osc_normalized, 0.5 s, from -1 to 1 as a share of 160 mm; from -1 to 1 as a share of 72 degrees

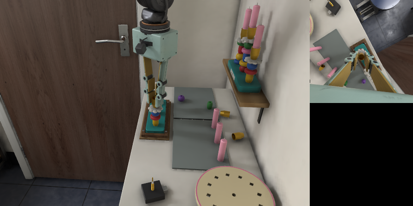R 650 474 148, 0 -1 -100, -80 61 0, 25. Base. Camera 711 -254 599, -7 84 -54, 100 8 -1

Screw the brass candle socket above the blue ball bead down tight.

[-0.001, -0.005, -0.001, 0.002, -0.003, -0.607, 1.00, 0.000, 0.000, 0.000]
